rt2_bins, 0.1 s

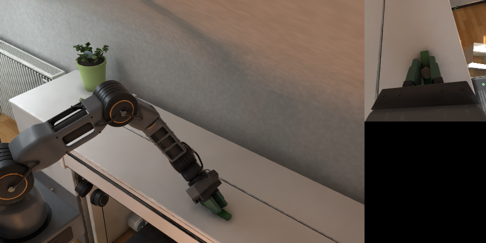R 530 -314 808, 0 -79 -61, -100 -1 0, 22. Camera -235 -812 1761, 63 53 -57, 64 -76 0

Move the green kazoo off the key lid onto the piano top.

0 131 131 135 128 128 128 217
